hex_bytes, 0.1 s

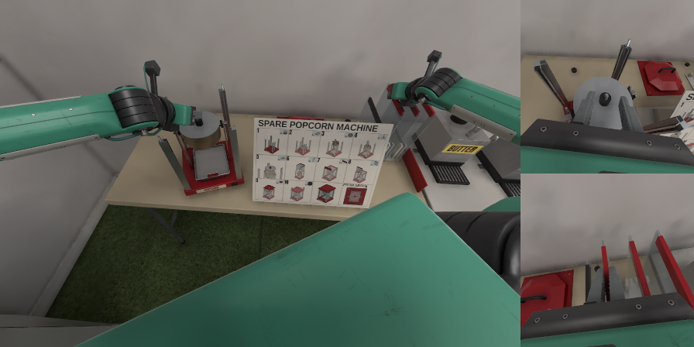R 479 434 665, 6 62 79, 100 0 -8, 8. L -203 384 495, 21 62 76, 96 0 -27, 40. Base. Head -24 54. Camera 678, 0 81 59, 100 0 0

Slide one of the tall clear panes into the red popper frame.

8447FF7D0800800800FFF7F47CF7AA800800800A39800800800800800
